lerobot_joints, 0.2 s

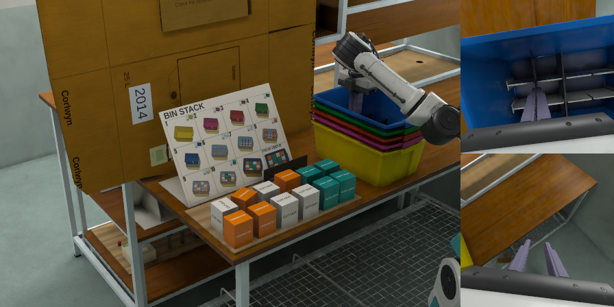R joints 145 73 -106 115 106 -94 57, 425 -328 1209, 45 9 -89, -20 -96 -20, 38. L joints -41 135 32 91 -57 73 -33, 486 348 1037, 0 0 -100, -84 -54 0, 2. Torso joints 387. Base. Camera -1343 894 1869, 89 -6 -45, -8 -100 -2
{"right_j1.pos": 144.8, "right_j2.pos": 73.2, "right_j3.pos": -105.7, "right_j4.pos": 114.8, "right_j5.pos": 106.0, "right_j6.pos": -93.6, "right_j7.pos": 57.3, "right_grip.pos": 30, "left_j1.pos": -41.4, "left_j2.pos": 135.2, "left_j3.pos": 32.3, "left_j4.pos": 91.0, "left_j5.pos": -56.7, "left_j6.pos": 73.1, "left_j7.pos": -33.4, "left_grip.pos": 2, "t1.pos": 387.2, "forward.pos": 0.0, "left.pos": 0.0, "turn_left.pos": 0.0}

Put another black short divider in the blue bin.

{"right_j1.pos": 144.8, "right_j2.pos": 73.2, "right_j3.pos": -105.7, "right_j4.pos": 114.8, "right_j5.pos": 106.0, "right_j6.pos": -93.6, "right_j7.pos": 57.3, "right_grip.pos": 30, "left_j1.pos": -41.4, "left_j2.pos": 135.2, "left_j3.pos": 32.4, "left_j4.pos": 91.0, "left_j5.pos": -56.7, "left_j6.pos": 73.2, "left_j7.pos": -33.4, "left_grip.pos": 11, "t1.pos": 387.2, "forward.pos": 0.0, "left.pos": 0.0, "turn_left.pos": 0.0}
